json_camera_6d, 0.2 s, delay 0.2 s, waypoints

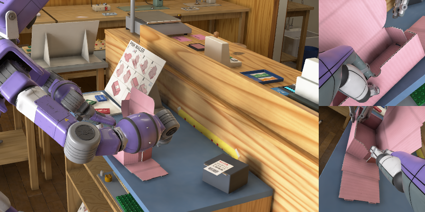R -17 201 1660, -2 94 35, -18 -35 92, 30, tips 56 104 74, 27 143 97, 4 153 102, -17 145 98. L -197 141 1846, 11 91 41, -95 22 -23, 0, tips 16 -39 123, 21 -52 126, 5 -49 124, -12 -46 121. Base. Camera 1670, 3 -93 -37
{"right": {"position": [-0.017, 0.201, 1.660], "rotation": [-0.983, 0.048, -0.177, -0.183, -0.349, 0.919], "gripper": 0.030, "thumb": [0.056, 0.104, 0.074], "index": [0.027, 0.143, 0.097], "middle": [0.004, 0.153, 0.102], "ring": [-0.017, 0.145, 0.098]}, "left": {"position": [-0.197, 0.141, 1.846], "rotation": [0.300, 0.365, -0.881, -0.948, 0.218, -0.232], "gripper": 0.000, "thumb": [0.016, -0.039, 0.123], "index": [0.021, -0.052, 0.126], "middle": [0.005, -0.049, 0.124], "ring": [-0.012, -0.046, 0.121]}, "base": [0.000, 0.000, 0.000]}

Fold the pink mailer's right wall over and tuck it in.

{"right": {"position": [0.005, 0.214, 1.667], "rotation": [-0.919, 0.124, -0.374, -0.393, -0.220, 0.893], "gripper": 0.031, "thumb": [0.056, 0.104, 0.074], "index": [0.027, 0.143, 0.097], "middle": [0.003, 0.153, 0.102], "ring": [-0.017, 0.145, 0.098]}, "left": {"position": [-0.197, 0.141, 1.846], "rotation": [0.298, 0.365, -0.882, -0.949, 0.215, -0.231], "gripper": 0.000, "thumb": [0.018, -0.073, 0.104], "index": [0.019, -0.026, 0.112], "middle": [0.005, -0.041, 0.119], "ring": [-0.012, -0.044, 0.119]}, "base": [0.000, 0.000, 0.000]}
